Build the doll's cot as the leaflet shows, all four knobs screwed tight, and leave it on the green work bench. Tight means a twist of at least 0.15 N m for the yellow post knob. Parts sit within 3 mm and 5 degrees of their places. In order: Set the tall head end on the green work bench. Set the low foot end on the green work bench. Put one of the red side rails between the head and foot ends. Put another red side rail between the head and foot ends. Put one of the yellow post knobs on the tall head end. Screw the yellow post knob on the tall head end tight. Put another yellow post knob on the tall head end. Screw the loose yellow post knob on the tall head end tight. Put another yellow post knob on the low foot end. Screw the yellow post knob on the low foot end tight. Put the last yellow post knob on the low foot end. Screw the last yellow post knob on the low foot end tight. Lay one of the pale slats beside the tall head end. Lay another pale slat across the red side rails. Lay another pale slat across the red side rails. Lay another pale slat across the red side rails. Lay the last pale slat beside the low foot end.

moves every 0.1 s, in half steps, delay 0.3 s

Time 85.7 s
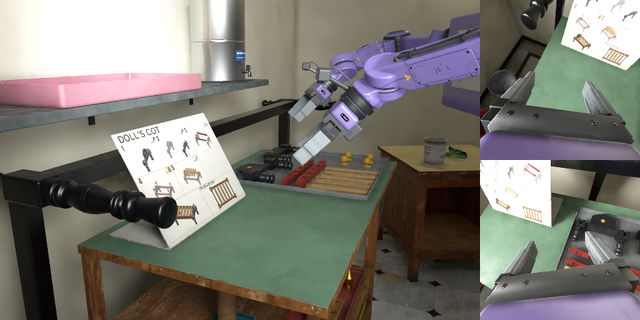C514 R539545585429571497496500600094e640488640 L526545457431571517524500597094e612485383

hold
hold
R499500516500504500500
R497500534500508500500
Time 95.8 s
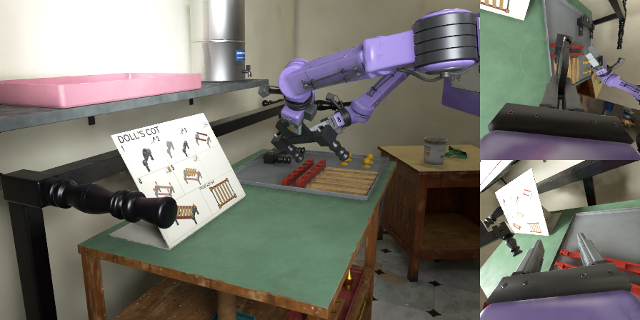C514 R550565611409541490500524597066e663495642 L534546522500566575556438555015e583489411

R462550637511528471500 L488534407475478532500
R460552631508528473500 L487544400469476527500
R461554627508528473500e425524489 L484554388465472529500
R462556613506524474500 L482564390463472527500
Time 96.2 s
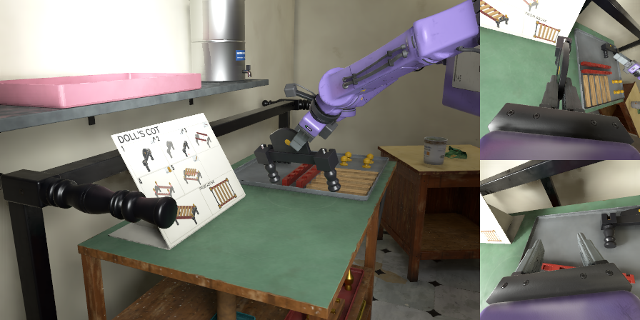C514 R543574638418556512523513597066e655497642 L531552500463568563558464573015e592479400

R466556593504520478500 L484568404466476521500
R472546566501514486500 L490562435475482512500
R480534540501508492500 L493548463485490507500
R490518519500504496500 L497526484
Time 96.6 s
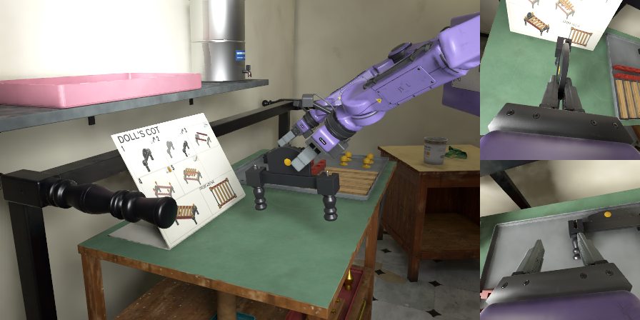C514 R536584660431568526539504592066e641501639 L528562480442571541549490587015e597485393

L501510494
hold
hold
hold
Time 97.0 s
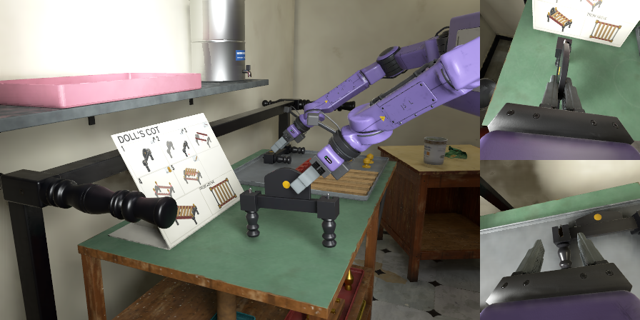C514 R532590668436571530543502590066e635503637 L527570474437572531544500590014e597488393

hold
R500500500
R500500500500500500497 L500500500502500502500
L500504500501498506500
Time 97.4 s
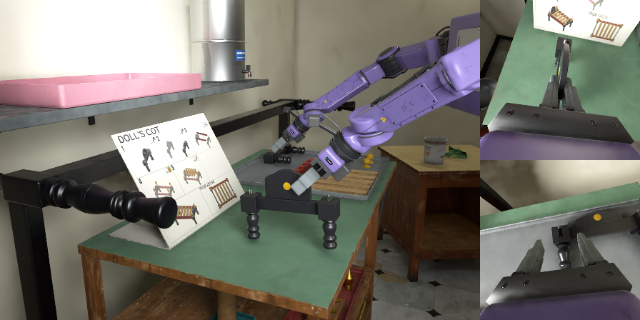C514 R532590668436571530544501590066e635503637 L527570474437572531544500590014e597488393

L498508500503498508500
L498514502505500508500
L498516502505500508500
L500516500
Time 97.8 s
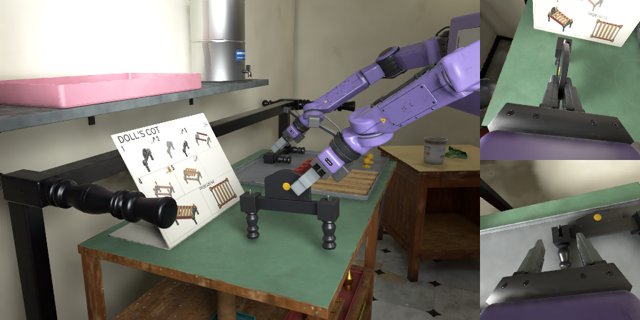C514 R532590668436571530544501590063e635503637 L527571474436570531543501590014e597490393

hold
L502504500
hold
hold
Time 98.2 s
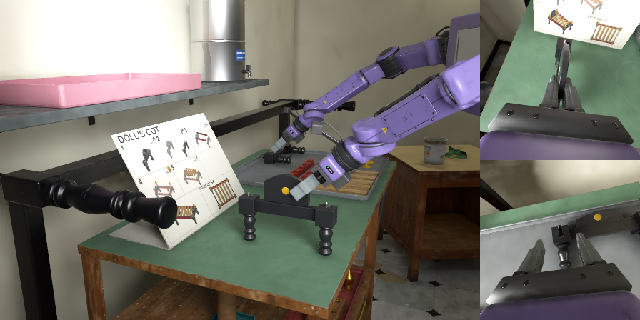C514 R532590668436571530544501590063e635503637 L527573474433567532543500590014e597493393

hold
L500500500500500500528
hold
hold
hold
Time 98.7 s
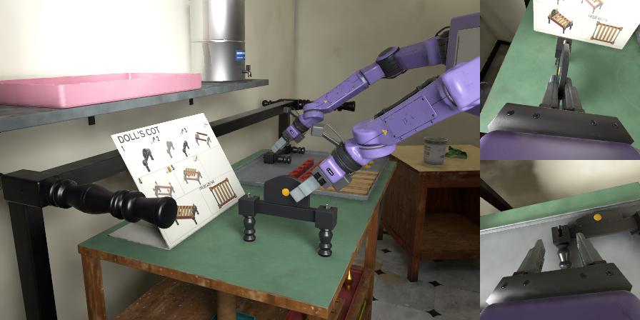C514 R532590668436571530544501590063e635503637 L527574474433567532543500590014e597493393

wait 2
R498506502502500500500 L504488496
R493516505 L510474495
R489528507502500498500 L519454492
R485536509 L525442488
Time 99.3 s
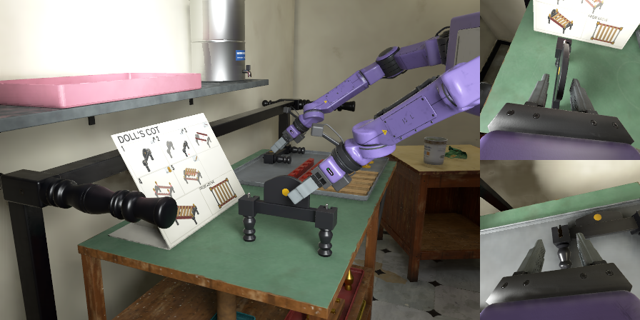C514 R532590668436571530544501590063e634503637 L527574474433567532543500590042e597493393

R487534507 L523444490
R492524505 L517460491
R496512504 L508478497
hold
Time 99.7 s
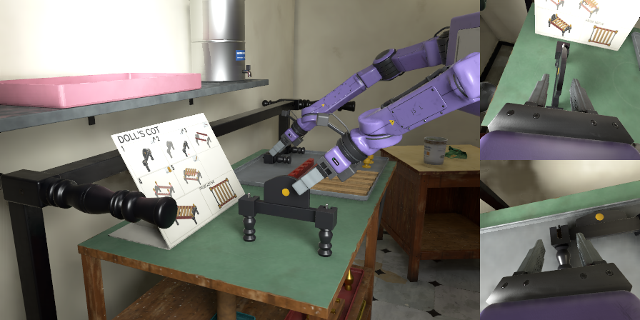C514 R530596669437571531544500590063e629507634 L530565472433566532543500590042e603489389

hold
hold
R500500500500500500460
R500500500500500500460
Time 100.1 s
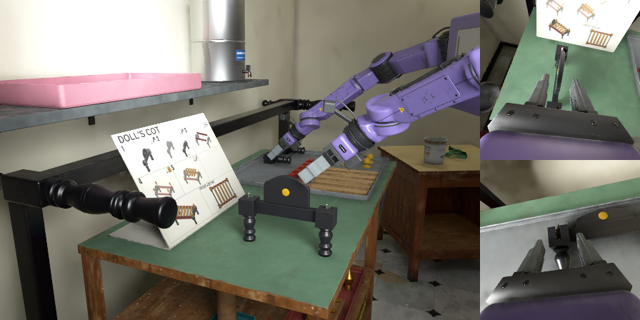C514 R529598670437571531544500590063e628508633 L532561472433567532543500590042e604488387

R500500500500500500460
R500498500500500500461
hold
hold
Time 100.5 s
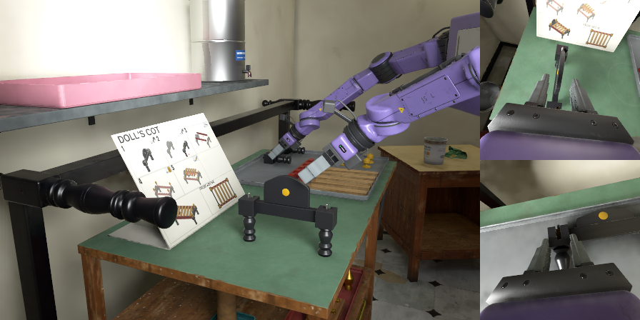C514 R529598670437571531544500590040e628508633 L532561472433567532543500590042e604488387

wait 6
R502498500
hold
hold
hold
R500486500 L503488510495510506500
R502472498502498500500 L506476527493524513500
R505446490502490500500 L511460553485548529500
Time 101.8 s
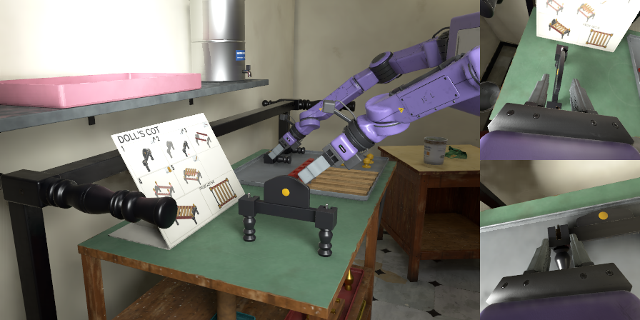C514 R529598670437571531544500590040e628508633 L532561472433567532543500590042e604488387

R512426477502480498500 L517452578480570542500
R517422463500466498500 L523452598477586556500
R524430452500456498500 L527458609478592566500
R525446448500452498500 L530466615482592573500
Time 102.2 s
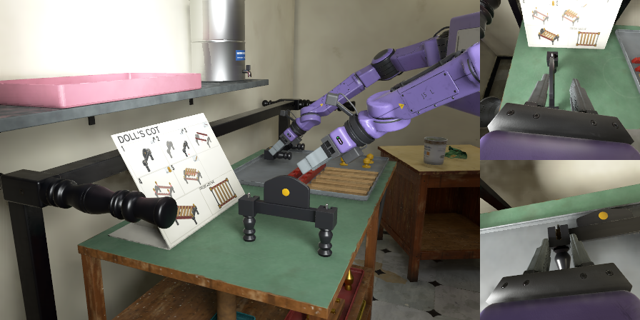C514 R530590668435571528539500592040e632502636 L533555481433559545564516575042e604486388

R525454448500454498500 L534472615487590575500
R523462450500454498500 L535476607494580572500
R523462450500454500500 L532480595498570566500
R525460446500452500500 L530482589503562560500
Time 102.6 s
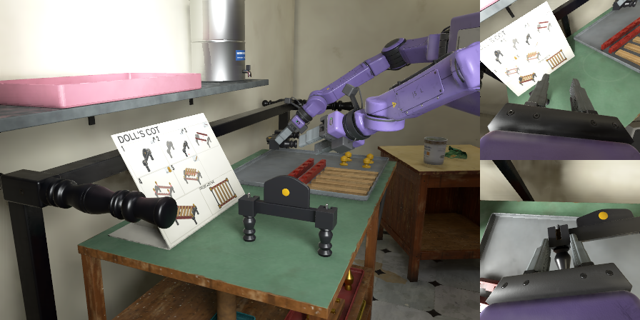C514 R534580660431572511515500599040e640496640 L538549499443542571579551533042e600488390

R532456439500444500500 L529484585507556559500e512648541
R536452431500438498500 L527484583511552559500
R546444416500424498500 L528482591519554562500
R557432395502406498500 L533480605524556566500
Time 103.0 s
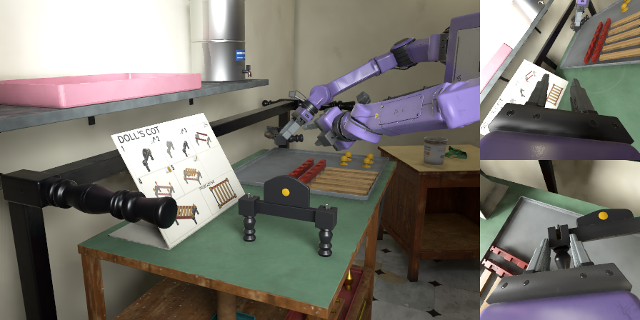C514 R539572649432573487481500598040e650495642 L544545520470523593555584497042e599513396

R571424380502390498500 L535482609527552563500
R578420370502382498500 L531484601525542554500
R582422371502380498500 L523490576519528538500
R584422371502380498500 L516494552512516521500
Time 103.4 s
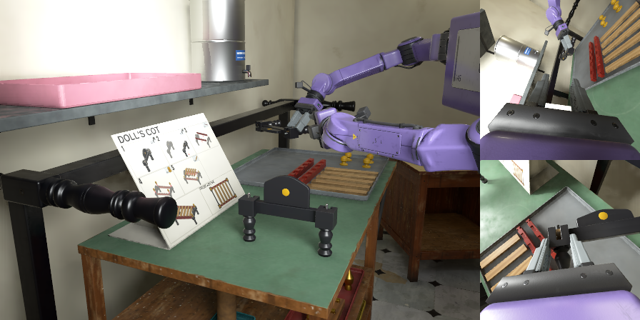C514 R550561631451574454431500573040e655493642 L550542538499503600515599497042e598536414

R581424375502384498500 L508496527505508510500
R577428378502390498500
R568438388502402498500e441484491 L502498500
R555450400502418500500e445488489
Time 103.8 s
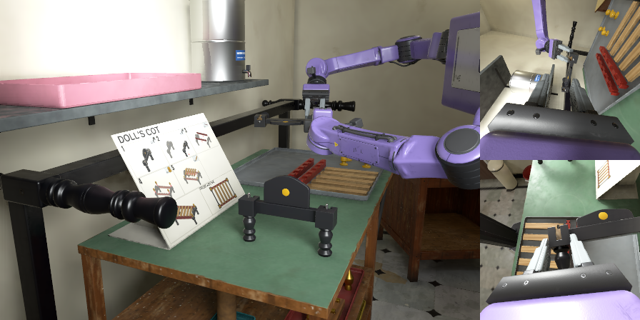C514 R565547608496575434400500506040e649491642 L553541550513495599497600505042e596541428

R537464421500442500500
R521478444498464500500
R511488467498482500500
hold
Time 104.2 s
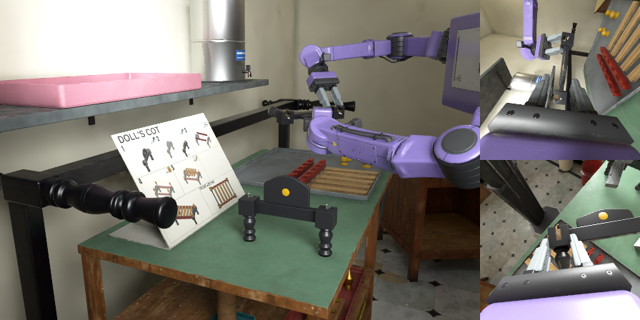C514 R575537589531576443411501453040e640488640 L553540550513495599496600505042e596540428

hold
hold
L503500508502500498500e503510510
L504500518e502512520
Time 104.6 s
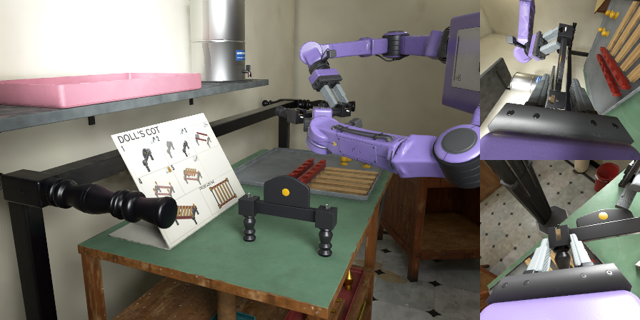C514 R577536585536575445415502447040e637488639 L553540550513495599497600505042e596540428

L507500535502502498500
L510498547502502498500
R500500500 L511498553
L510496551
L509496539
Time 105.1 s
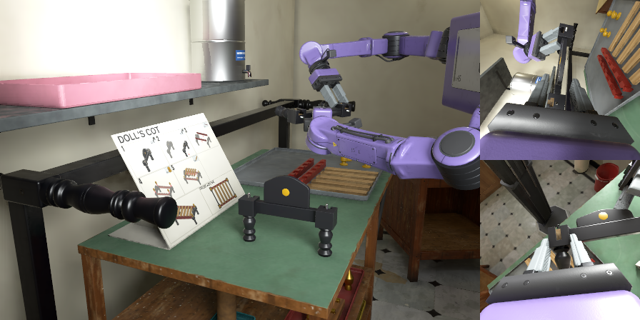C514 R577536585536575445415502447040e637488639 L554540553513494599498600506042e596542431

L506498525
L503498512
hold
hold
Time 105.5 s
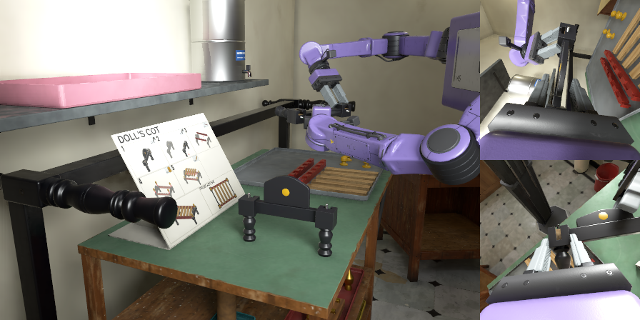C514 R577536585536575445415502447040e637488639 L556540562514493599498600507042e594542438

hold
L500500498502500500460
L500500498502500500460
L500500500500500500462
hold
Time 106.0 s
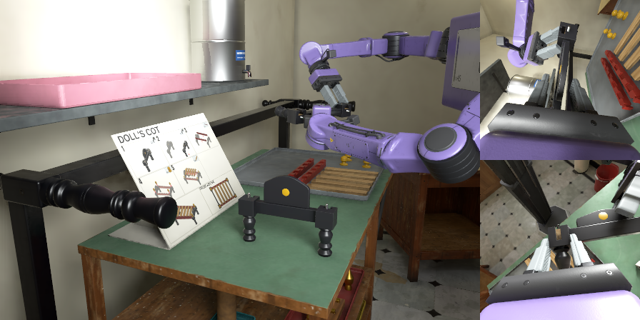C514 R577536585536575445415502447040e637488639 L556540564514493599498600507042e594542439

hold
hold
hold
hold
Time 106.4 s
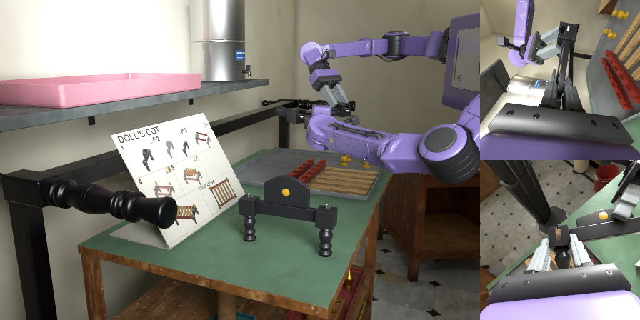C514 R577536585536575445415501447040e637488639 L556540564514493599498600507016e594542439

R500500498500500502526
hold
hold
hold
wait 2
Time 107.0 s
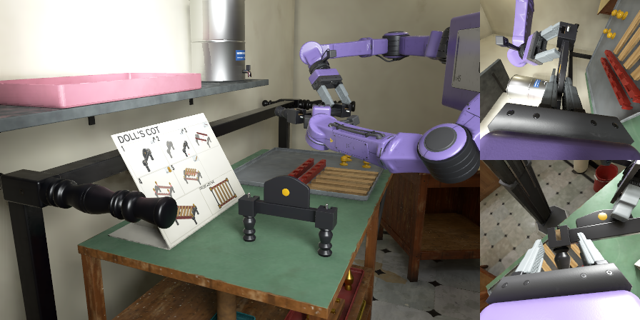C514 R577536585535575445415501447066e638488639 L556540564514493599498600507016e594541439

R497492506
R493482513
R482470526500502500500
R472470540500508500500 L500498498500498498500
R459494555498522500500 L502496498497492492500
R450530564498536498500 L502494496490484481500
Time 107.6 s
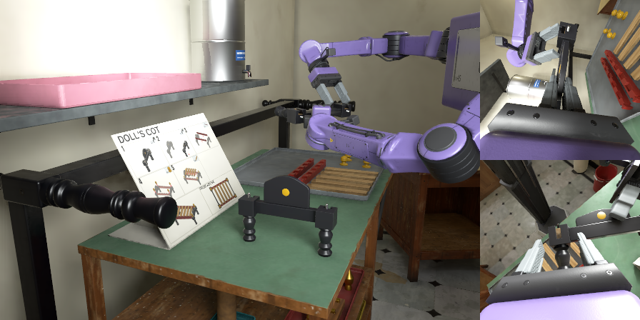C514 R576534587535576445415501447066e637488639 L556540564514493599498600507016e594541439

R448572566496550498500 L504498496479472464500
R448600562496558500500 L507506495470462449500
R453612554496558502500 L509512491471454439500
R456612548498556502500 L507520487475448438500
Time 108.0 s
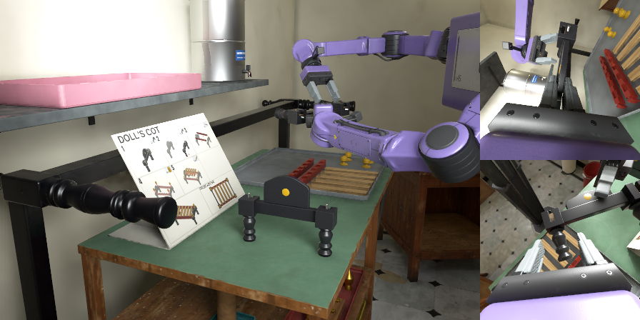C514 R567537598524574438406501465066e637488639 L556540564504499600510600500016e592538434

R458614544498554502500 L504530480480440432500e436332520
R456622544498556504500 L500544476480430426500
R458628542498556504500 L504552474483422420500
R460630539498554504500 L508556475487416419500
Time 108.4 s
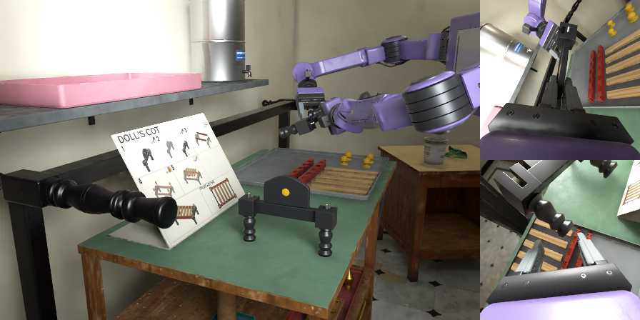C514 R559555607504573431400501495066e638492639 L558542563480517596544589494016e580516428

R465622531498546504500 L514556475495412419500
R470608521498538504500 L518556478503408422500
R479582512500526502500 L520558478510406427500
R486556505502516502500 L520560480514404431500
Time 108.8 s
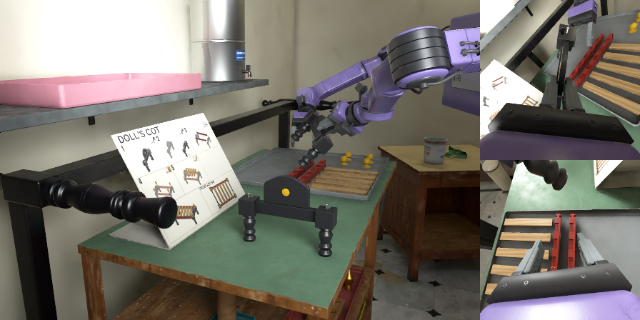C514 R551578614480571432404500528066e636499638 L558552558451544575580557520016e574498437

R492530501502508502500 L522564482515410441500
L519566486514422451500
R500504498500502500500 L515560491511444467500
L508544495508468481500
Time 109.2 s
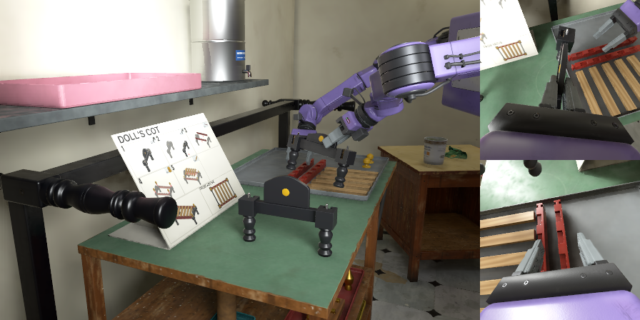C514 R547593616469570436410499543066e632506635 L562565552440569541565513575016e575506451

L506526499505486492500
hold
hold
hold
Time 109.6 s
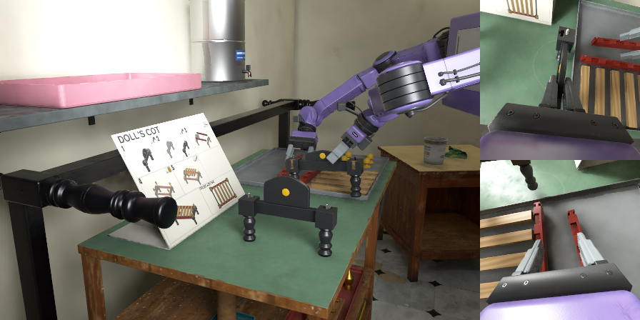C514 R547593616468570436410499544066e632507635 L564574551442577528544500590016e577513455

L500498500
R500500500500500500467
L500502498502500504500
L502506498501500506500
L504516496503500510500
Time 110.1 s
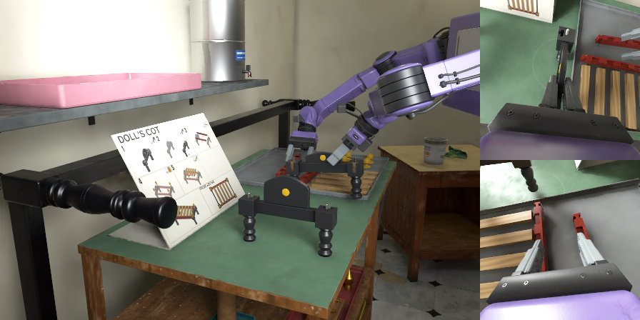C514 R547593616468570436410499543066e632507635 L564574551442577528544499590016e577513456

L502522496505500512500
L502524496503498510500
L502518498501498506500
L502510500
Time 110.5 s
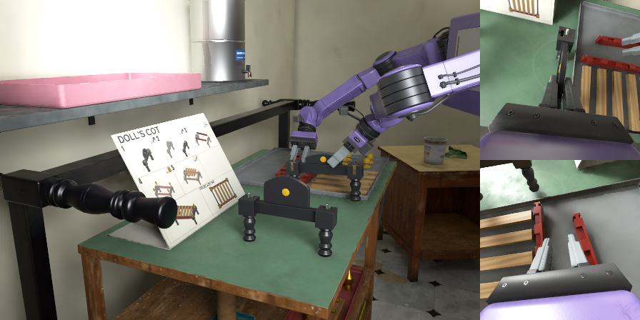C514 R547593616468570436410499544033e632507635 L564577551438573530543500590016e578515456

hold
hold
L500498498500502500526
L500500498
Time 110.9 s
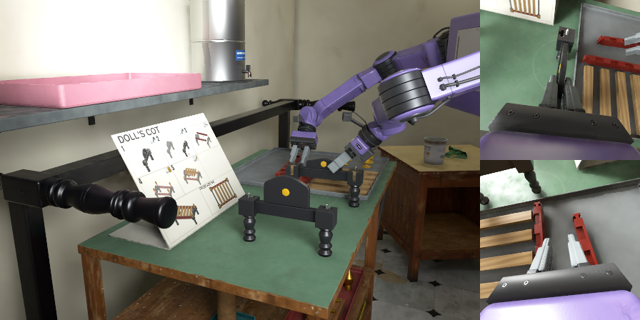C514 R547593616468570436410499543033e632507635 L564579551436571530543501590016e578516457

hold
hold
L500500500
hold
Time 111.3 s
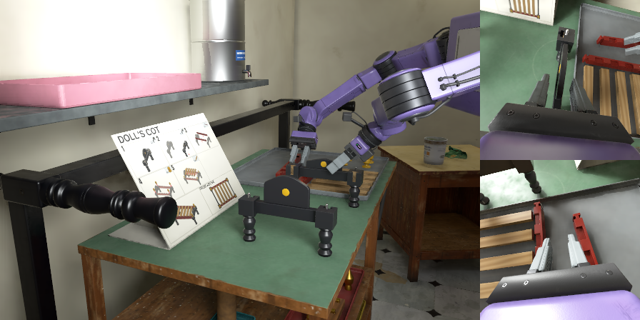C514 R547593616468570436410499543033e632507635 L564579550436571530543501590042e578516456

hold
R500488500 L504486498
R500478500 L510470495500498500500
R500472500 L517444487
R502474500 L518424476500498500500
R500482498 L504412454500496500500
